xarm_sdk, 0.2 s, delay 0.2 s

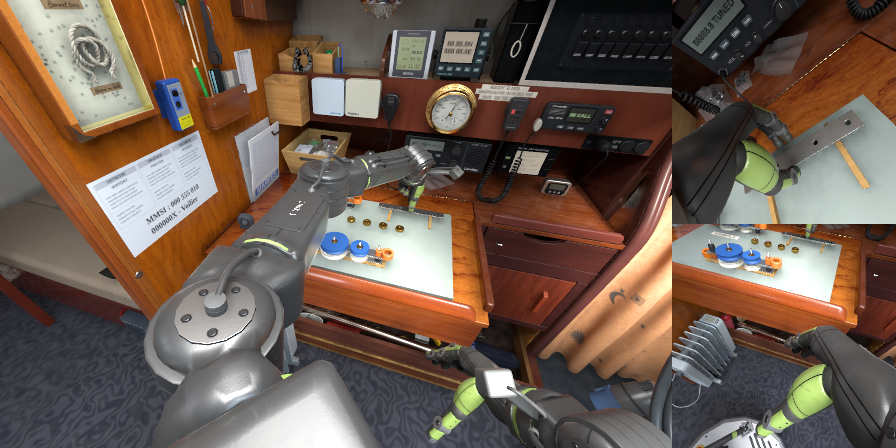R 283 141 63, -42 30 -86, 73 67 -12, 96, tips 15 -12 123, 21 106 124, 4 106 125, -13 107 122, -28 104 102. L 634 561 44, -1 0 -100, -75 -66 1, 32, tips 15 -24 124, 23 -70 125, 6 -71 125, -10 -41 66, -22 -39 59. Base. Head 59 38. Camera 67 77 529, 40 67 -62, 86 -51 0
right.set_servo_cartesian([282.8, 140.7, 63.1, -171.9, -30.1, 128.4])
right.set_gripper_position(850)
right.move_thumb(15.0, -12.0, 123.1)
right.move_index(21.1, 105.7, 124.2)
right.move_middle(4.0, 106.3, 125.3)
right.move_ring(-12.5, 106.7, 121.6)
right.move_little(-28.1, 104.4, 102.2)
left.set_servo_cartesian([634.3, 560.6, 44.3, 179.6, 0.1, -48.3])
left.set_gripper_position(281)
left.move_thumb(14.9, -23.7, 124.2)
left.move_index(23.4, -70.2, 125.0)
left.move_middle(6.3, -70.7, 124.8)
left.move_ring(-9.6, -40.5, 65.5)
left.move_little(-21.6, -39.4, 59.2)
base.move(0.0, 0.0, 0.0)
head.move(59.4, 38.5)

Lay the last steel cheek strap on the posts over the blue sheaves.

right.set_servo_cartesian([282.0, 141.2, 63.3, -171.9, -30.1, 128.4])
left.set_servo_cartesian([634.3, 562.2, 42.7, 180.0, 0.0, -48.3])
left.set_gripper_position(292)
left.move_thumb(15.0, -23.5, 124.1)
left.move_index(23.4, -70.3, 125.0)
left.move_middle(6.3, -71.1, 124.7)
left.move_ring(-9.6, -40.5, 65.7)
left.move_little(-21.4, -39.0, 58.4)
base.move(0.1, -0.1, 0.0)
